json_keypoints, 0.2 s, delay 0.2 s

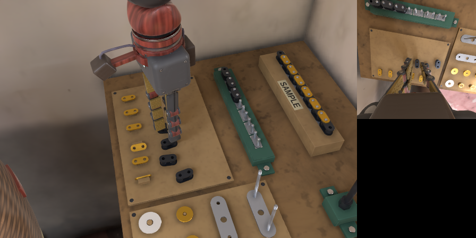R 452 -86 820, 1 0 -100, -23 -97 0, 23. Base. Camera 249 -407 1281, 37 53 -76, 78 -62 -6
{"arm": {"points": [451.1, -86.6, 940.0, 457.3, -65.5, 820.0, 447.4, -107.3, 819.9]}, "base": [0.0, 0.0, 0.000]}

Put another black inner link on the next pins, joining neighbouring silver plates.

{"arm": {"points": [443.8, -87.1, 927.1, 450.6, -66.1, 807.3, 437.4, -107.0, 807.0]}}
